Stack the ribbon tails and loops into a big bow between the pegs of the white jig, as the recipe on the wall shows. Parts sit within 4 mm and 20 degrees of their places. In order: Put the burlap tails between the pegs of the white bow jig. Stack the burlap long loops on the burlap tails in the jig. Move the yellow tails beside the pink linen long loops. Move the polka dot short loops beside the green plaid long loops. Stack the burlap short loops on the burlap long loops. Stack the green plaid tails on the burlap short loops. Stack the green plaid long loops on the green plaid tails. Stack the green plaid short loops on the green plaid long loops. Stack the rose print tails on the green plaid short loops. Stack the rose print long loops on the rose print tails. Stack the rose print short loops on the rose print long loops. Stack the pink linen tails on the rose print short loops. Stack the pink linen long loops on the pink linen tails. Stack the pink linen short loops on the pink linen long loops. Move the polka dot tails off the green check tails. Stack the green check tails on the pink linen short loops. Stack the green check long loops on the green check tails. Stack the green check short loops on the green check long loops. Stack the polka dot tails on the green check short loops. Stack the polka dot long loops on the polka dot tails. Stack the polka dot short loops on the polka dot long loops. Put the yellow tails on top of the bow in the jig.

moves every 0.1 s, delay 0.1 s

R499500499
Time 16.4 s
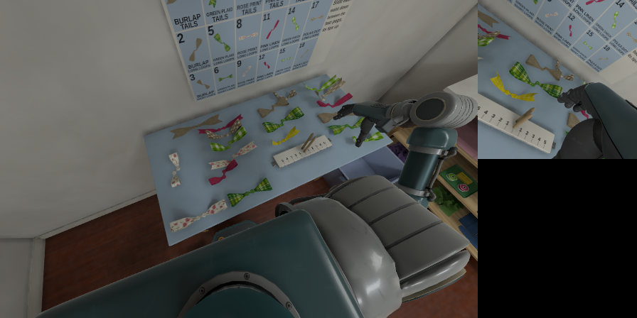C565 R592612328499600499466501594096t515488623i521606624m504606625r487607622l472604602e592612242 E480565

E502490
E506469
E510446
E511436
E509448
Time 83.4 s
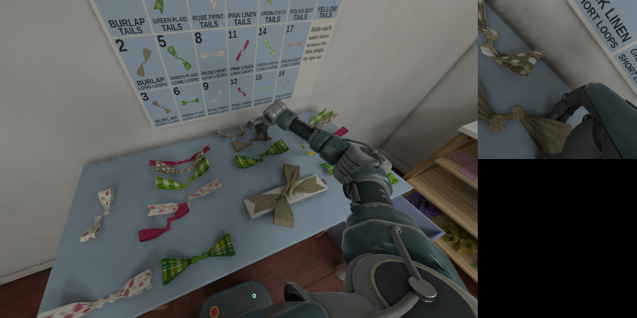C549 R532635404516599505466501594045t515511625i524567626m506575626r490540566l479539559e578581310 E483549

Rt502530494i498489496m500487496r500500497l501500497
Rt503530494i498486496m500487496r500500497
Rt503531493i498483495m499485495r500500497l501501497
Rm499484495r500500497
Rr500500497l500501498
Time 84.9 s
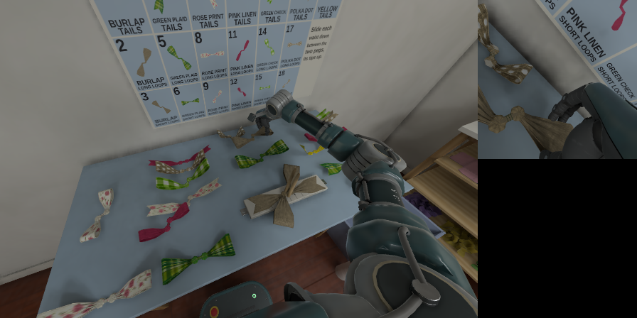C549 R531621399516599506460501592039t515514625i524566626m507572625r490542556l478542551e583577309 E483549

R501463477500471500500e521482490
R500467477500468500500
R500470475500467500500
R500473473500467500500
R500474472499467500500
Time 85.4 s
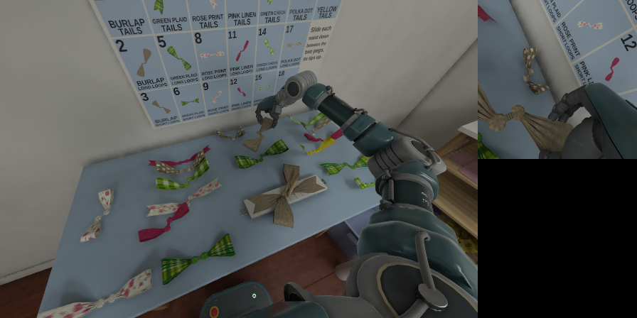C549 R531603387511598514419501559039t516515624i524566626m506572625r490542556l478542551e593570303 E483549

R499476470499467500500
R500479469500467500500
R500481467500467500500
R500482466500467500500
R500484466499468500500
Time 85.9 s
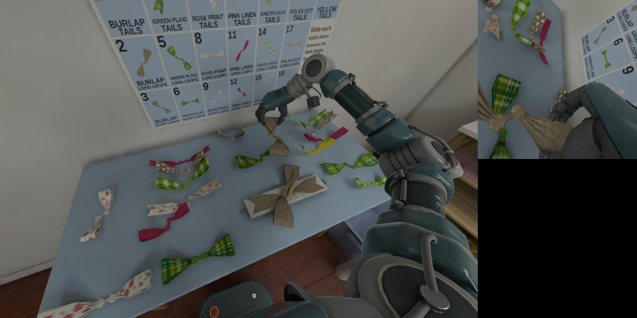C549 R531592372502599517400501504039t516515624i524566626m506572625r490542556l478542551e596567301 E483549

R500486465499468499500
R500488464500467499500e500495501
R500491463500467500500
R501495461499467500500t502531493r500501500
R500499459499469500500
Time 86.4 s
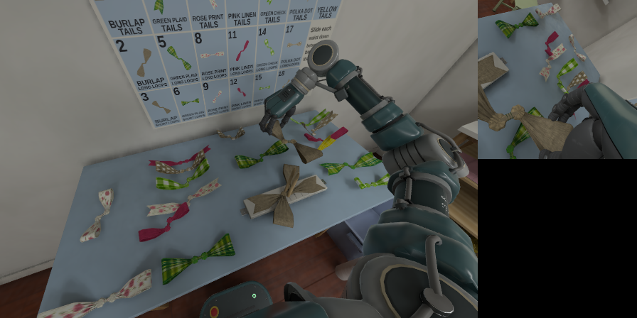C549 R531586353492598515414501448039t516515624i524566626m506572625r490543556l478542551e597565301 E483549

R499504459499475500500
R499508462499483500500
R500509470499492500500
R500507480
R499503489500499500500
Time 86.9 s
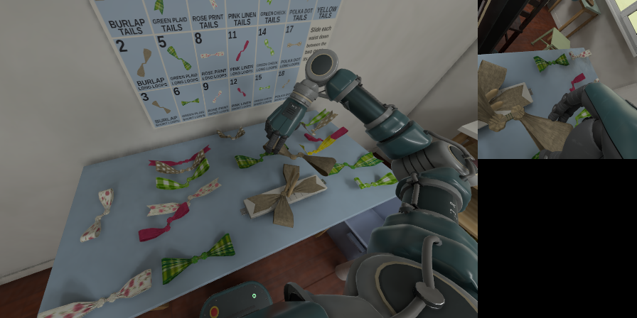C549 R531588335487599511435500424039t515514624i524566626m506572625r490543556l478542551e601566297 E483549

hold
hold
hold
R499500494
R499500490499500500500
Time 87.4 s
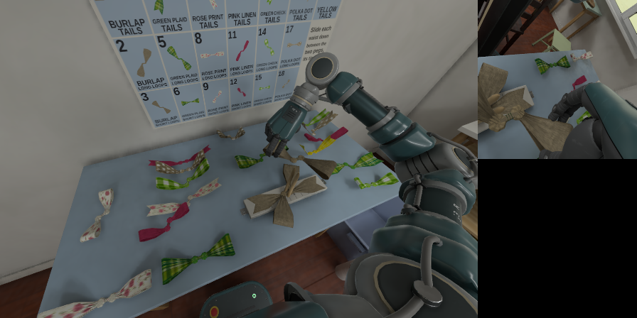C549 R531589334487599511436500423039t515514624i524566626m506572625r490543556l478542551e602566295 E483549

R498501486499499499500
R498502485
R498504488
R499506492
R499510496
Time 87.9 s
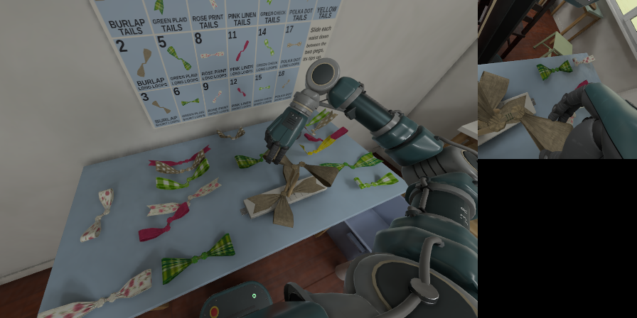C549 R531590328488599510437500423039t515514624i524566626m506572625r490543556l478542551e604566293 E483549

R499515498
R499520499
R499523499
R499528498e503502495
R499533498e503503495
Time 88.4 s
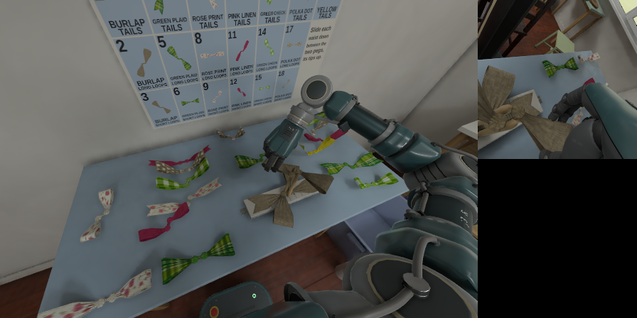C549 R530600327488599510437500423039t515514624i524566626m506572625r490543556l478542551e605568291 E483549

R500537499e502506495
R500539499e501510495
R500537499e500508497
R499531499
R499523499
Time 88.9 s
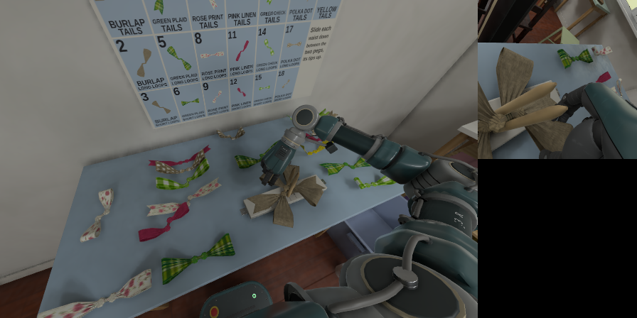C549 R531620327488599510437500423039t515514624i524566626m506572625r490543556l478542551e606571289 E483549

R499516498
R499510498
R499506499
hold
hold
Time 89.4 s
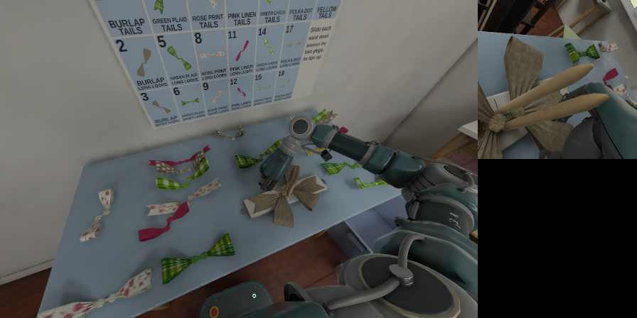C549 R531627327488599510437500423039t515514624i524566626m506572625r490543556l478542551e606573288 E483549

hold
Rt501516498i499492498m499493498
R500500499t501500500i500499500m500499500
Rt500499500i500501500m500501500
Rt500499500i500502500m500502500
R499499498t500499500i500502500m500502500
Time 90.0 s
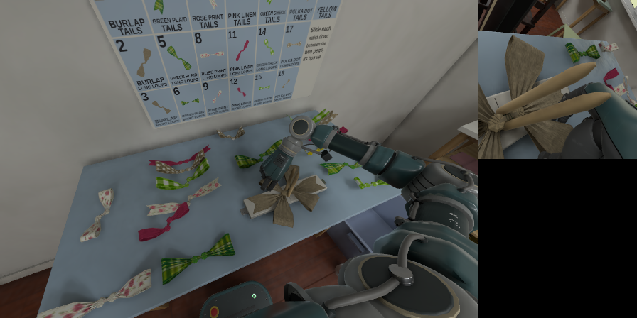C549 R531627327488599510437500423044t515511624i524568626m506573625r490543556l478542551e606573288 E483549

R499497498t500498500i500503500m500503500
R499492499t500495500i500512500m500508500r500498503l501498502
R499487499t500492500i500518500m500513500r500499503l500499503
R499477499t500488500i500520500m500516500r500498507l501498505
R499467499500501500500t500488500i500517499m500515500l500499504
R500456499500504500500t500493500m500509500r500500504
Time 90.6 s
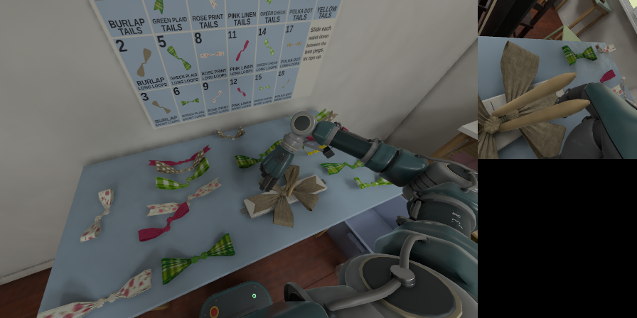C549 R531623327488599510437500423064t515505625i524583626m506584625r490542559l478541554e606572288 E483549

R502449500500508500500t500499500r500500502l500500502
R516451506500516500500r500500502
R531459514499523500500l501500502
R544476521499529500500
R550491524500532500500r500499501
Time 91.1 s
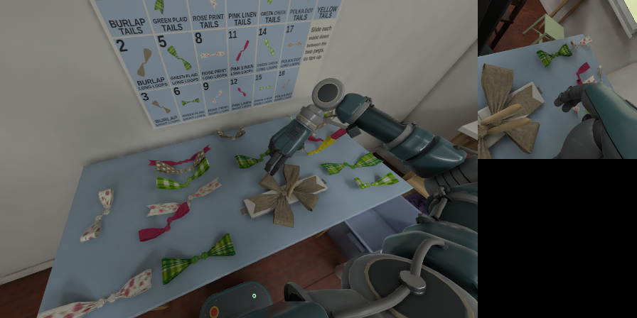C549 R537598331490599512421500438084t515497625i524596625m506596626r490541565l478539558e611563284 E483549

R552503525500533500500
R552507525500533500500
R552511525500532500500
R552512524500532500500
R552513523501533500500
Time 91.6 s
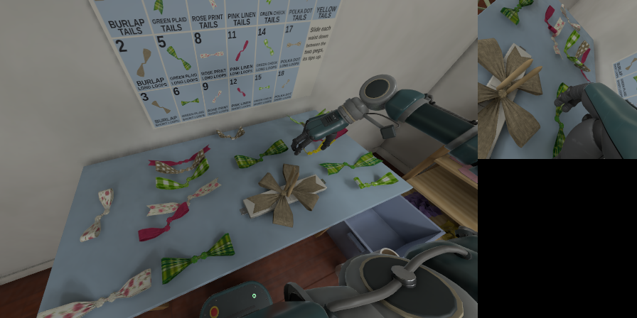C549 R565599344499599514400500493084t515497625i524596625m506596626r490540566l479539559e619551268 E483549

R552513521501533500500
R553514519501533500500e503492488
R553515518500533500500
R554515515500533500500
R554517512500532499500
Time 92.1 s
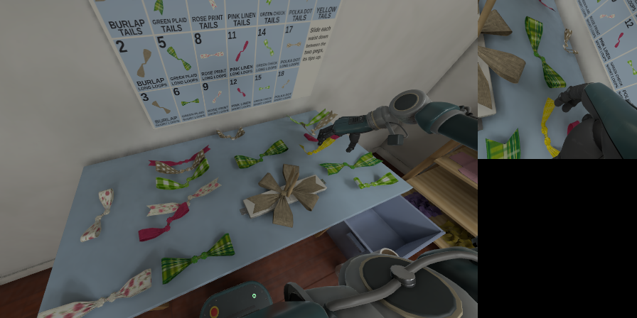C549 R594606355507599513414499551084t515497625i524596625m506596626r490540566l479539559e620545260 E483549

R555517509501532499500
R556518506501532500500
R558519504501527500500
R558520502500521500500
R549519501500513499500
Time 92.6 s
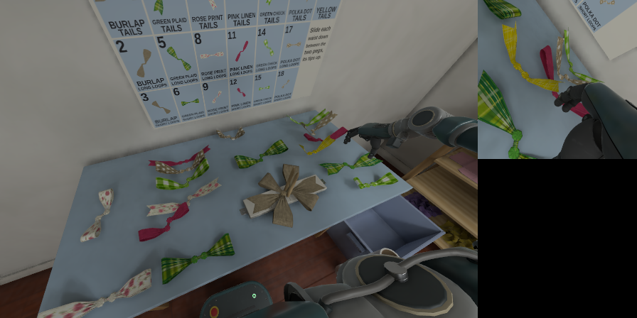C549 R621615360513599508451499587084t515497625i524596625m506596626r490540566l479539559e621543259 E483549

R537516501500507499500
R521514500
R508512499
R500507499
R499502499
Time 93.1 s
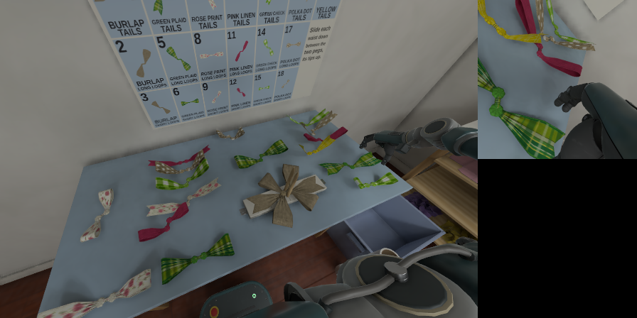C549 R642624360515599506467500594084t515497625i524596625m506596626r490540566l479539559e620548263 E483549

hold
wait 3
R498499499
R497499499
hold
hold
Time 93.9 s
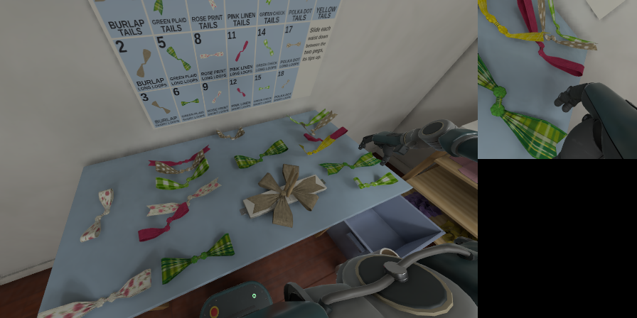C549 R642625360515599506466500594084t515497625i524596625m506596626r490540566l479539559e620548263 E483549

hold
R500509498t500504500i500494500m500496500
R500518498
R499521499i500494500m500495500
R498517499t499503500i500494500m500495500
R498511499t499503500i500494500m500495500
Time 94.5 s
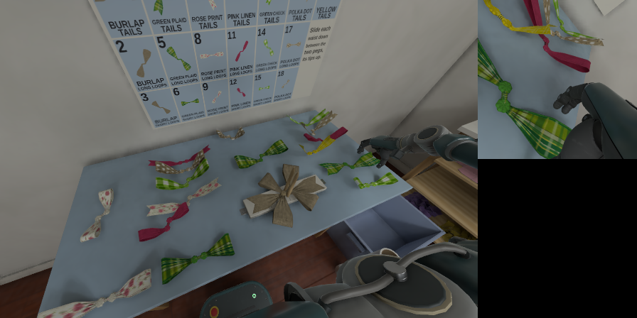C549 R642631360515599506466500594075t516501625i524590625m506592626r490540566l479539559e619550265 E483549

R499505498t500503500i500494500m500495500
Rt500503500i500494500m500495500
Rt500503500i500495500m500495500
Rt500503500i500495500m500495500
Rt500503500i500495500m500495500
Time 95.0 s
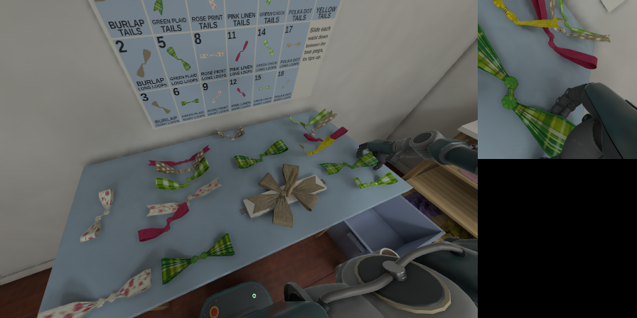C549 R642634360515599506466500594062t515505625i524581625m506584626r490540566l479539559e619552266 E483549

Rt500503500i500495500m500495500
Rt500504500i500495500m500495500
Rt500499500i500499500m500500499
Rt500505500i499499500m500498499r500500499
Rt501511500i499497500m500495499r500500497l500500498
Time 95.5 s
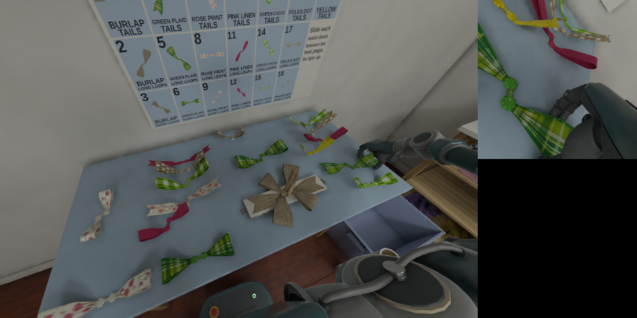C549 R642634360515599506466500594055t515507625i524575625m506579626r490540566l479539559e619552266 E483549

Rt501516499i499494499m500493499
Rr500500497l501500497
Rt500515499i499492499m500491499r500500497
R499498499t500518498i499490499m500489498r500500497l501501498
R499494499t501527495i499486497m500485496r500500497l500500498
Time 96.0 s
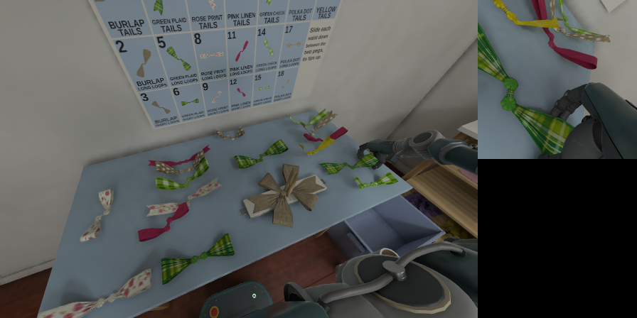C549 R642634360515599506466500594052t515509625i524575625m506579626r490540562l479540556e619552266 E483549

R497488499t502529495i499486497m500485496r500500497l500500498
R490482497t502531494i499485496m499483495l500500498
R483478495r500501498l500501498
R471476493500497500500
R461474491500494500500
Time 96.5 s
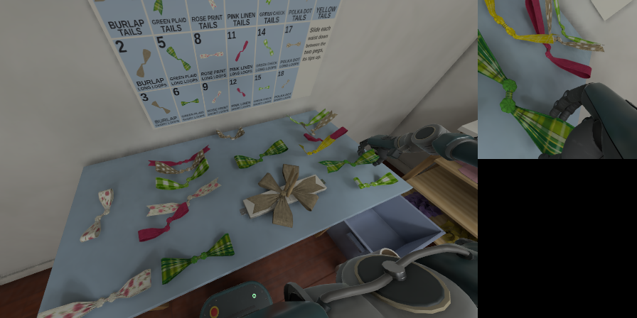C549 R637627359515599506466500594050t515510624i524573625m506578625r490540558l479541553e620548262 E483549

R454471490500488500500i498486497r500501499l500501499
R450468489500482501500
R449466489500478501500
R450465489500476501500r499501499l500500499
R450464489500476501500
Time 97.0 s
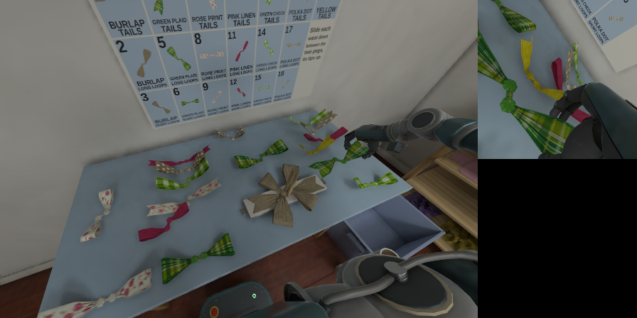C549 R613611355512599510441499581050t515510624i524573625m506578625r490541557l478542552e621539255 E483549

R450463489500476501500
R450463489500475501500r500502499
R450465489500475501500
R448468489500475501500
R446472489500476501500
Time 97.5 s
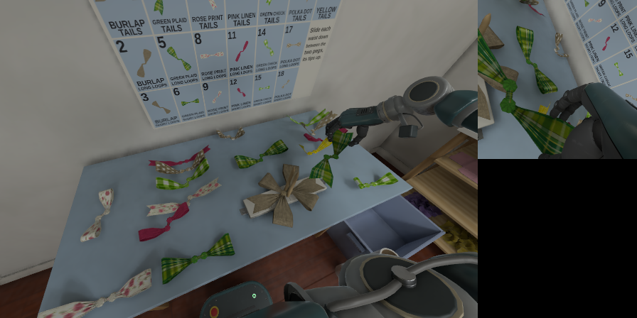C549 R589595350507599514414499552050t515510624i524573625m506578625r490543556l478542551e621540254 E483549

R443482489500478501500
R443492488500480500500
R450501489500486500500
R460505491500493501500
R472506493500497501500
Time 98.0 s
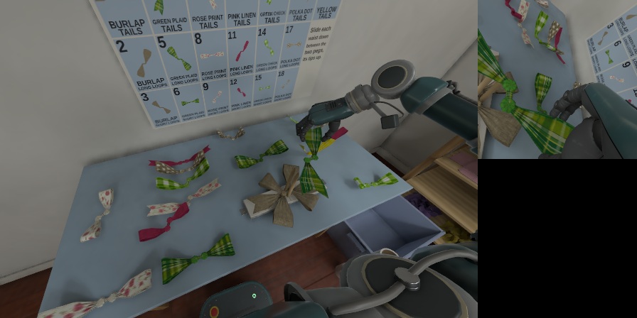C549 R559588345501599515401498516050t515510624i524573625m506578625r490543556l478542551e620548265 E483549

R481504495
R490502497
hold
hold
hold
hold
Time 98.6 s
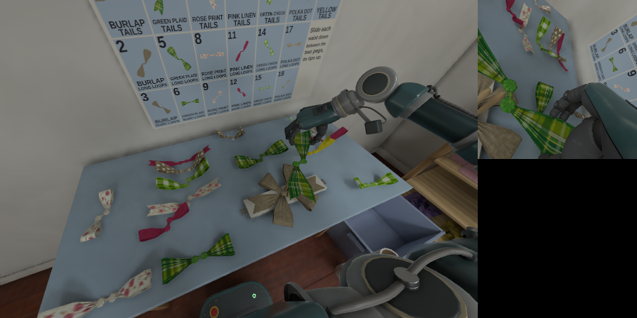C549 R552590344500599515401497514050t515510624i524573625m506578625r490543556l478542551e619551268 E483549

hold
R500500499
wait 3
R498500497
R497501495500501500500
R496501492499502500500
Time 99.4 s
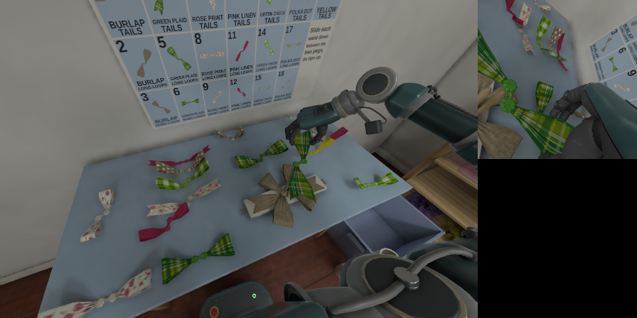C549 R552590343500599515401497514050t515510624i524573625m506578625r490543556l478542551e619551268 E483549

R496502491
R497504493500501500500
R498506496
R498509498
R499513499
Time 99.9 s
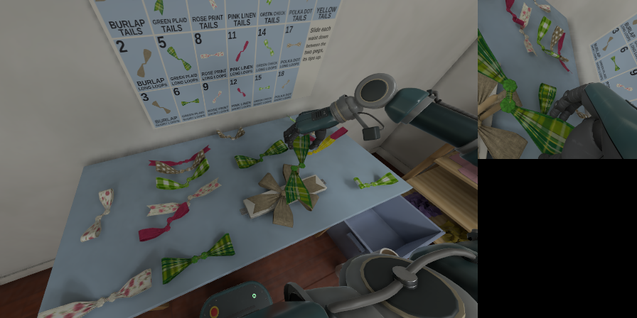C549 R551592341500599514401497517050t515510624i524573625m506578625r490543556l478542551e619549265 E483549

R499517499
R499521498
R499526498
R499531499
R499535499
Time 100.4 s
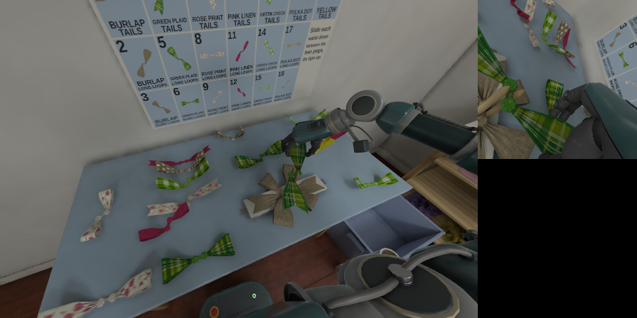C549 R551602340500599514401497517050t515510624i524573625m506578625r490543556l478542551e620549265 E483549

R499537499
R499534499
R499529499
R499521499
R499515498
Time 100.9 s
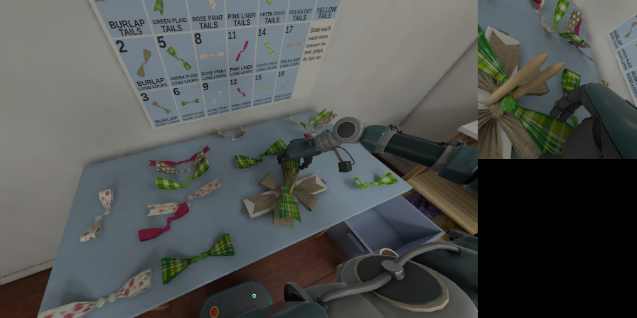C549 R551619340500599514401498517050t515510624i524573625m506578625r490543556l478542551e619552268 E483549

R499510499
R499506499
hold
hold
hold
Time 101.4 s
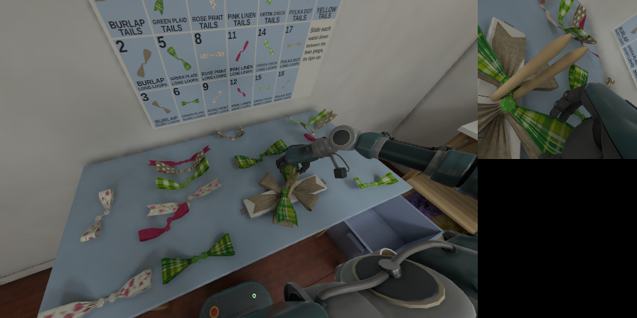C549 R551625340500599514401498517050t515510624i524573625m506578625r490543556l478542551e619553268 E483549

R499500499t501516499i499492499m500492499
Rt500499500i500499500m500499500
Ri500501500m500501500
Rt500499500i500502500m500501500
R500498499t500499500i500502500m500502500
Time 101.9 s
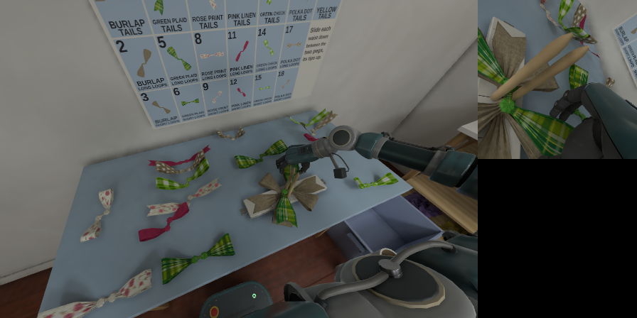C549 R551626340500599514401498517054t515507624i524574625m506578626r490543556l478542551e619553269 E483549

R500496499i500503500m500503500
R499492499t500494500i500512500m500508500r500498504l500499503
R498488500t500491500i500517500m500513500r500499503
R496483509500501500500t500494500r500498507l501498506
R494481520500504500500t500499500r500499504l501499504
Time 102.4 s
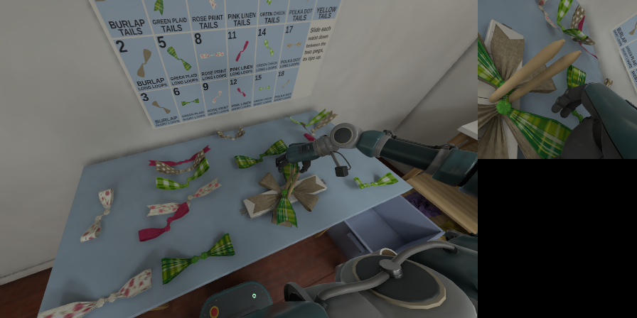C549 R551623340500599514401498517071t515501625i524587626m506588626r490542558l478541553e619552268 E483549

R492485527500513500500r500500504
R491490529500523499500r500500502l500500502
R490493528500530499500r500500502
R490494528501532499500l500500502
R490496528501533499500r500500502
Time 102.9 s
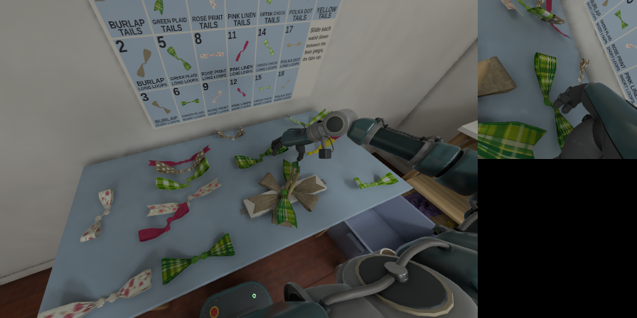C549 R548617354505599513410499544078t515500624i524593626m506593626r490541564l478539558e616559275 E483549

R491498528500534498500r500499501l501500501
R491502528500534498500r500499501
R491506528501533499500
R492512526501527499500
R493516522500520499500
